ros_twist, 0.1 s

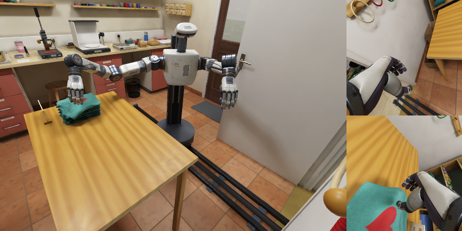R 555 -671 138, 6 -15 -99, 94 35 0, 46, tips 15 17 124, 21 77 125, 4 77 125, -13 78 122, -28 79 109. L 763 104 212, 9 -2 -100, -98 20 -9, 46, tips 15 -16 124, 21 -77 125, 4 -78 125, -13 -78 121, -28 -80 109. Base. Camera 1475 -264 625, -82 13 -55, 13 99 5

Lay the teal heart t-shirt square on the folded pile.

right_twist: {linear: {x: -0.104, y: -0.088, z: -0.002}, angular: {x: 0.00, y: 0.01, z: -0.16}}
right_gripper: {position: 0.046}
right_thumb: {thumb_x: 0.000, thumb_y: 0.000, thumb_z: 0.000}
right_index: {index_x: 0.000, index_y: 0.000, index_z: 0.000}
right_middle: {middle_x: 0.000, middle_y: 0.000, middle_z: 0.000}
right_ring: {ring_x: 0.000, ring_y: 0.000, ring_z: 0.000}
right_little: {little_x: 0.000, little_y: 0.000, little_z: 0.000}
left_twist: {linear: {x: 0.000, y: 0.000, z: 0.000}, angular: {x: 0.00, y: 0.00, z: 0.00}}
left_gripper: {position: 0.047}
left_thumb: {thumb_x: 0.000, thumb_y: 0.000, thumb_z: 0.000}
left_index: {index_x: 0.000, index_y: 0.000, index_z: 0.000}
left_middle: {middle_x: 0.000, middle_y: 0.000, middle_z: 0.000}
left_ring: {ring_x: 0.000, ring_y: 0.000, ring_z: 0.000}
left_little: {little_x: 0.000, little_y: 0.000, little_z: 0.000}
cmd_vel: {linear: {x: 0.000, y: 0.000}, angular: {z: 0.15}}
